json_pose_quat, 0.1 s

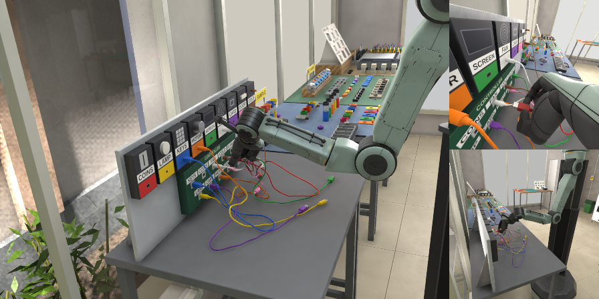R 434 -460 996, 33 -36 -87, -73 -68 0, 2, tips 21 41 127, 24 70 131, 8 54 75, -13 51 67. Base. Camera 825 767 1550, -26 -89 -36, -95 31 -8
{"arm": {"position": [0.434, -0.460, 0.996], "rotation": [0.101, 0.887, -0.388, 0.231], "gripper": 0.002, "thumb": [0.021, 0.041, 0.127], "index": [0.024, 0.070, 0.131], "middle": [0.008, 0.054, 0.075], "ring": [-0.013, 0.051, 0.067]}, "base": [0.000, 0.000, 0.000]}

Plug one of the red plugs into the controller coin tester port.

{"arm": {"position": [0.452, -0.472, 0.993], "rotation": [0.106, 0.881, -0.398, 0.233], "gripper": 0.000, "thumb": [0.025, 0.058, 0.119], "index": [0.028, 0.052, 0.121], "middle": [0.008, 0.054, 0.076], "ring": [-0.013, 0.051, 0.068]}}
